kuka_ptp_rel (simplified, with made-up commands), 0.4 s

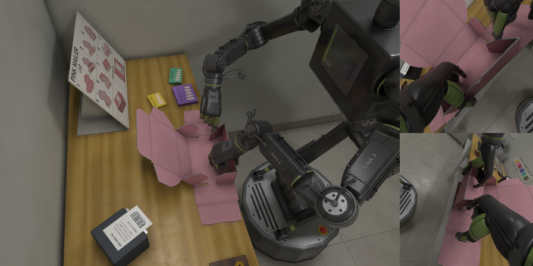R joints 31 40 -43 104 68 -68 -37, 427 -130 796, 5 -3 -100, 24 97 -2, 46, tips 15 5 125, 14 89 125, 6 43 75, -10 40 66, -22 39 60. L joints 53 32 -81 108 30 -72 60, 434 52 781, -10 4 -99, -94 32 11, 40, tips 15 -10 125, 14 -85 125, 6 -44 72, -10 -40 64, -21 -39 58. Torso joints 413. Base. Camera 688 620 1680, -17 -62 -77, -97 23 4

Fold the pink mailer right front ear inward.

R: PTP_REL {A1 4.29, A2 -5.52, A3 -3.67, A4 -2.02, A5 0.10, A6 -8.45, A7 7.51}
R: SET_index({index_x 0.5, index_y -0.2, index_z 1.1})
L: PTP_REL {A1 0.00, A2 -0.01, A3 -0.01, A4 0.07, A5 -0.05, A6 -0.08, A7 0.05}
L: GRIP(37.4)
SET_base({forward 0.0, left 0.1, turn_left 0.05})
